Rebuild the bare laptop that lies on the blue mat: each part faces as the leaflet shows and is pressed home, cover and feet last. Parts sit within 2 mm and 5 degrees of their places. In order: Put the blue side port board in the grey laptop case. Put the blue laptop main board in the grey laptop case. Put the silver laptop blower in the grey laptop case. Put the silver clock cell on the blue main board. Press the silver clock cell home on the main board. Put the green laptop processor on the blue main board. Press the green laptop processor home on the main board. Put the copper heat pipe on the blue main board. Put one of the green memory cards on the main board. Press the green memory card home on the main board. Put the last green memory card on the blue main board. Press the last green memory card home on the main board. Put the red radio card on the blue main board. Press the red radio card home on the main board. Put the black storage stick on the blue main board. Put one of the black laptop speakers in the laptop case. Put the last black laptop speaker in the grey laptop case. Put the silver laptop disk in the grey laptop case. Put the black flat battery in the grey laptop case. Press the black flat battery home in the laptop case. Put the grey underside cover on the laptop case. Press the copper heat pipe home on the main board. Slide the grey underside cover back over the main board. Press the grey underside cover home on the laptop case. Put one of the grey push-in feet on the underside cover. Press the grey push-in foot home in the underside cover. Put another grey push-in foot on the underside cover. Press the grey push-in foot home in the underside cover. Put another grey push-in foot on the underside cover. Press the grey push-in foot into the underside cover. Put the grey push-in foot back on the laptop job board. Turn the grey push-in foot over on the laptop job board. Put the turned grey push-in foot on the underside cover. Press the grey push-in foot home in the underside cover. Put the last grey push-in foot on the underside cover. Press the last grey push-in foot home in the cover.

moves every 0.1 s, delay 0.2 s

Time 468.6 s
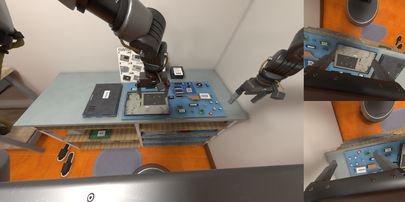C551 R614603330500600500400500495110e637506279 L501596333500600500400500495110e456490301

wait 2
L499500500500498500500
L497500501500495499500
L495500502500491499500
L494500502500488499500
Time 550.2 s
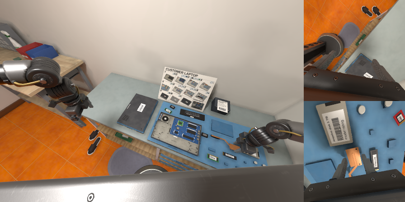C551 R638682295500600500462500408044e654564259 L408627324500600500495500600110e359538292

R499500500500500500500
R499500500500500500495
hold
hold
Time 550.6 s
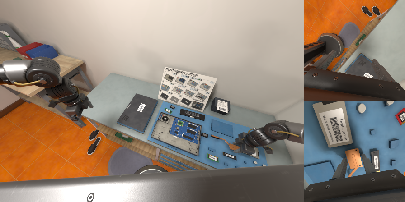C551 R638684295500600500461500408039e654565260 L408627324500600500495500600110e359538292

R499500500500500500497
hold
R499500500500500500490
hold
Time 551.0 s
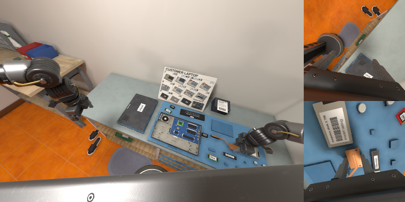C551 R638684295500600500461500408038e654565260 L408627324500600500495500600110e359538292

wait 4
R499494500
R499488500
R497480501
R493476502
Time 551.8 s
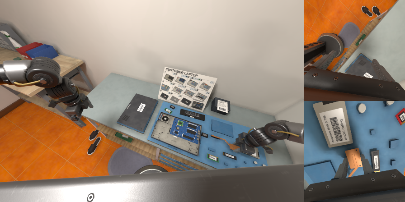C551 R638683295500600500461500408037e654565260 L408627324500600500495500600110e359538292

R488479506
R482488509
R476495513
R471499515
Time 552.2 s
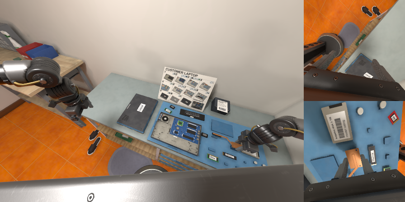C551 R636675296500600500461500408037e655561257 L408627324500600500495500600110e359538292

R465500519e492508528
R459500521
R454500525500499500500
R448500527
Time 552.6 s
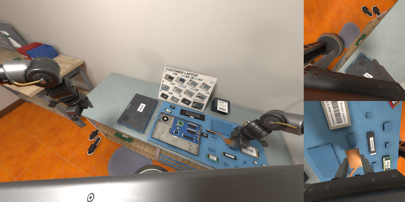C551 R625674301500600500461500408037e653564265 L408627324500600500495500600110e359538292

R443500531
R440500532e469515551
R439500532e464512552
R440499532
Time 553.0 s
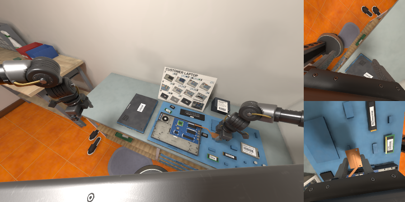C551 R606674312500600500462500408037e645570282 L408627324500600500495500600110e359538292

R443499530
R446500529
R452500526
R456500523
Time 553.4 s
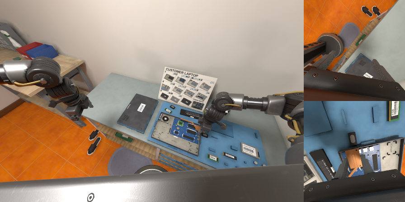C551 R583674325500600500462500408037e630575303 L408627324500600500495500600110e360538292

R464501520
R468502517e471502519
R474504513
R479505510
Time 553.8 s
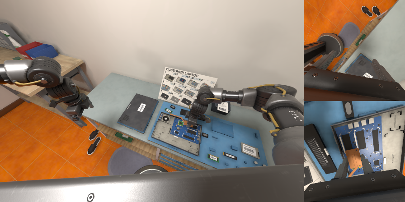C551 R566674335500600500462500408037e615578315 L409627324500600500495500600110e362538293

R486507507
R491508505
R495509502
R498508501
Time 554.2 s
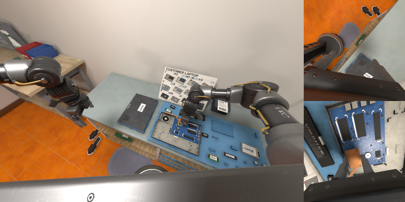C551 R557676339500600500462500408037e607579320 L409627324500600500495500600110e362538293

R500507500
R500505500
hold
R499501500
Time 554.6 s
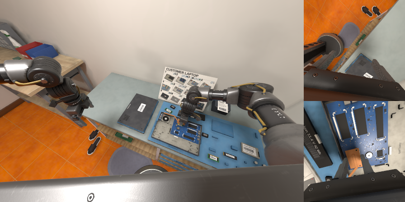C551 R556679340500600500462500408037e605581320 L409627324500600500495500600110e362538293

hold
hold
hold
hold
hold
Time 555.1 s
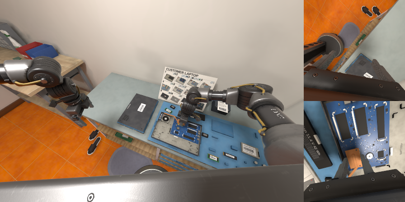C551 R556680340500600500462500408037e605582320 L409627324500600500495500600110e361538293

R499504500
R500508499
R500510499
R500509500
R499509500
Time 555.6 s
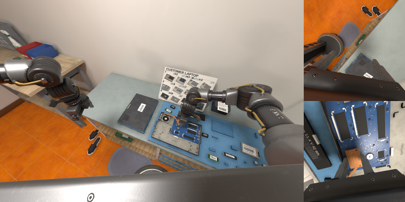C551 R556681340500600500462500408037e605583320 L409627324500600500495500600110e362538293

R499510500
R499511500
hold
hold
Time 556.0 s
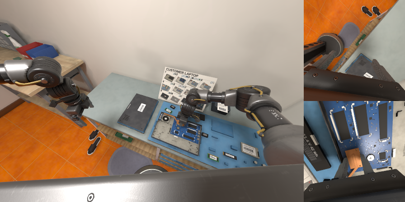C551 R556683341500600501462501408037e604584320 L409627325500600500495500600110e362538294

R499507499
R499504499
R499501499
R499499500
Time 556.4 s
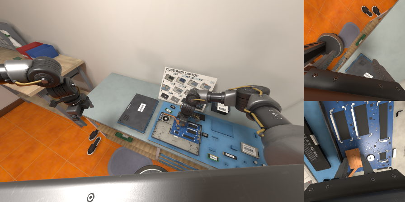C551 R557683341500600501462501408037e605584320 L410627325500600500495500600110e362538294

R499498500
hold
hold
R499498500499500500510
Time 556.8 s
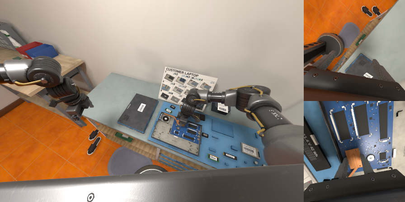C551 R556683340500600501462501408037e604584319 L409627324500600500495500600110e361538293

R499498500499500500506
hold
hold
hold
hold
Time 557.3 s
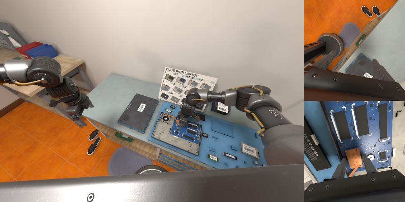C551 R556683340500600500462500408043e604584319 L409627324500600500495500600110e362538293

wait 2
R499495499
R500489499500499500500
R503481497500496500500
R507478494500492500503
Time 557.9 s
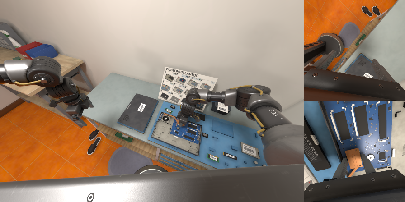C551 R556682340500600500462500408043e604583319 L409627324500600500495500600110e361538293

R512483490500485500500
R517490486500479500509
R524497481500473499500e525490488
R528499477500470500506e528490484
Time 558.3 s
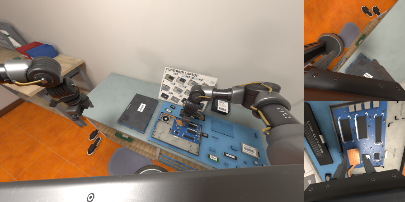C551 R559674338500600500472500404046e609578319 L409627324500600500495500600110e362538293

R533500471500468500500
R536500465500467500506
R539501458500467500500
R538501452500467500505
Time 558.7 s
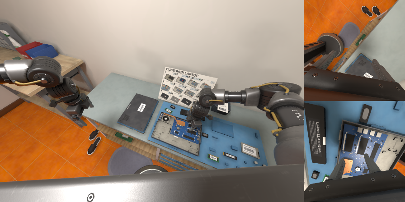C551 R570674329500600500512500401058e620575312 L409627324500600500495500600110e362538293

R536500447500466499500
R530499447500467499506
R524500448500467500500e530493459
R518500453500469500503e525494462
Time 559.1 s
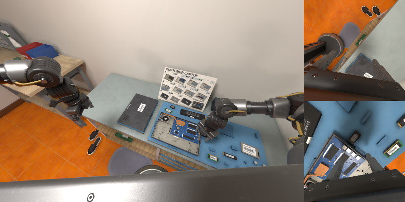C551 R585674310500600500556501417069e635573298 L409627324500600500495500600110e360538293

R513501459499473500500
R511502464499478500500
R508505471500485500500
R506507477500491499500
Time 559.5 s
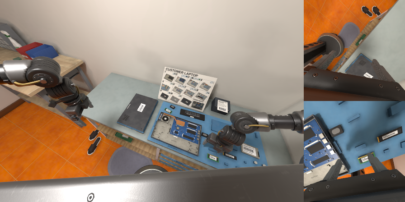C551 R593674291500600500585500448078e644571284 L408627324500600500495500600110e360538292

R504508484500496500500
R502509491
R501509496500500500500
R499508499
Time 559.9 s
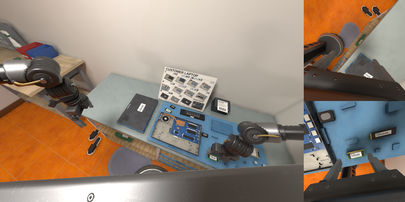C551 R597676281500600500592500462078e648572276 L408627324500600500495500600110e360538292

hold
R498502500
hold
hold
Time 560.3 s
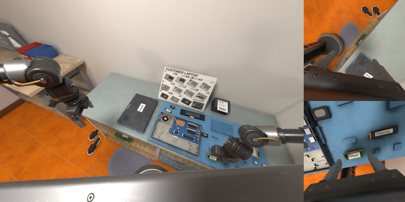C551 R597679280500600500592500462078e648573275 L408627324500600500495500600110e360538292

hold
hold
R499507501
R499513501500500500496
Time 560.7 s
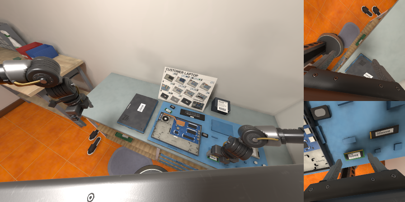C551 R597679280500600500592500462078e648573275 L408627324500600500495500600110e360538292

R499515500
R498512500
R499508500
hold
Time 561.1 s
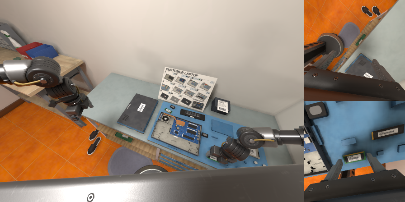C551 R597684280500600500592500462074e647576275 L408627324500600500495500600110e360538292

hold
R498499500500500500496
hold
R499500500500500500496
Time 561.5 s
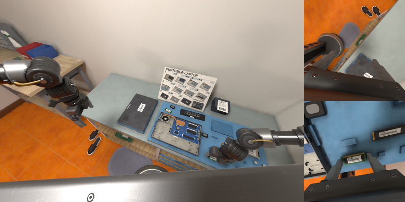C551 R597685280500600500592500462070e647577276 L408627324500600500495500600110e360538292

hold
R499500500500500500497
hold
R499500500500500500490
R499500500500500500490
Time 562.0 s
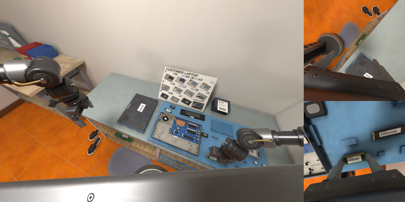C551 R597685280500600500592500462067e647577275 L409627324500600500495500600110e360538292

R499500500500500499490
hold
hold
hold
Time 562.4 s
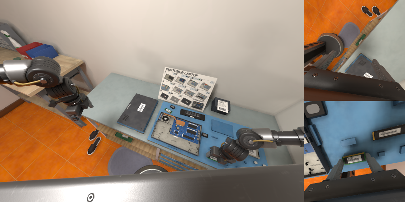C551 R597685280500600500592500462067e647577276 L408627324500600500495500600110e360538292

R498495500
R498488501
R498479503
R498474507
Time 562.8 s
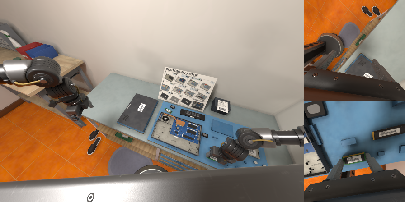C551 R597684280500600500593500462067e647577276 L408627324500600500495500600110e360538292

R496476512
R494483518
R492492526e493494518
R490497533
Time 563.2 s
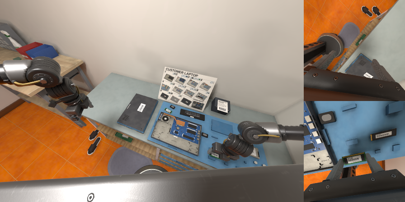C551 R596675284500600501592500462067e648572276 L408627324500600500495500600110e360538292

R488500540
R486500545
R483500549
R480500551
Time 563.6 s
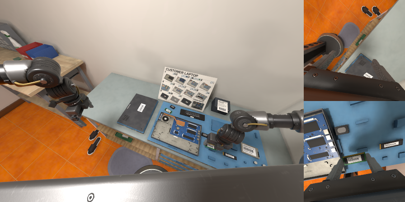C551 R593674297500600500592500462067e644571285 L408627324500600500495500600110e360538292

R478500550e476500532
R478500546e476498530
R480501540
R482502534
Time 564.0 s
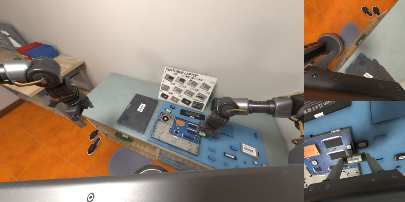C551 R585674317500600500592500462067e634572299 L409627324500600500495500600110e360538292

R485504526
R488507521
R492509514
R495510509
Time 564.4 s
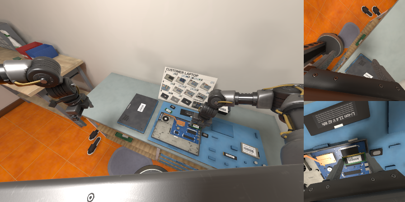C551 R579675330500600500592500462067e626572308 L409627324500600500495500600110e361538292

R497510504
R499509501
R499507499
R499505499
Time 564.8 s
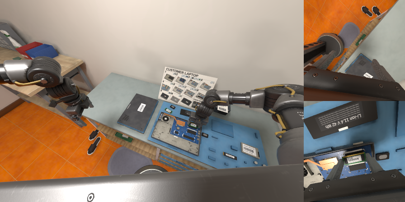C551 R578679333500600500592500462067e622575311 L409627324500600500495500600110e361538293

R498503500
hold
hold
hold
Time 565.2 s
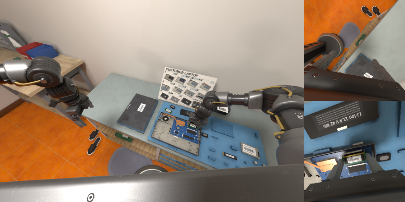C551 R577681333500600500592500462067e621576311 L409627324500600500495500600110e361538293

hold
R500501500
hold
hold
hold
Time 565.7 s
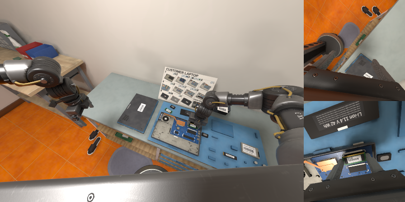C551 R578681333500600500592500462067e621576311 L409627324500600500495500600110e361538293

hold
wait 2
R499502500
R499505500
R499506500
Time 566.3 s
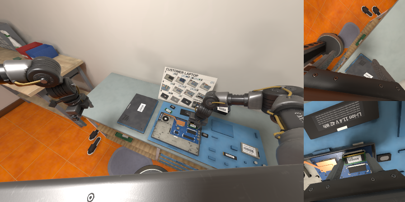C551 R578681333500600500592500462067e621576311 L409627324500600500495500600110e361538293

R499505500500501500510
R499503500500501500506
hold
hold
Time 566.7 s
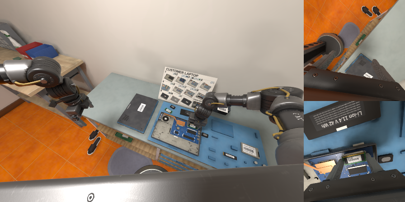C551 R578683333500600500592500461067e621578311 L409627324500600500495500600110e361538293

hold
R500497500
R500494500
R499494500
